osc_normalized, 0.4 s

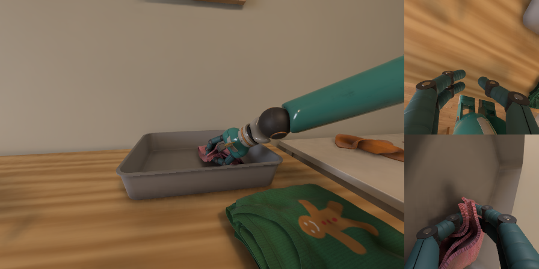R 642 -116 51, 65 47 -60, 48 36 80, 6, tips 0 -17 146, 12 7 147, -12 7 147. L 336 247 162, -1 -14 -99, 34 -93 13, 21, tips 0 20 145, 12 -18 147, -12 -18 147. Base. Head -9 17. Camera 200 -14 264, 94 -14 -30, -15 -99 0

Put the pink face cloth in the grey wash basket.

[-0.011, 0.004, -0.030, -0.010, 0.010, 0.003, 1.00, 0.000, 0.000, 0.000, 0.000, 0.000, 0.000, 0.000, 0.000, 0.000, 0.000, 0.000, 0.000, 0.000, 0.000, 0.000, 0.67, 0.000, 0.000, 0.000, 0.000, 0.000, 0.000, 0.000, 0.000, 0.000, 0.000, 0.000, 0.000, 0.000, 0.000]
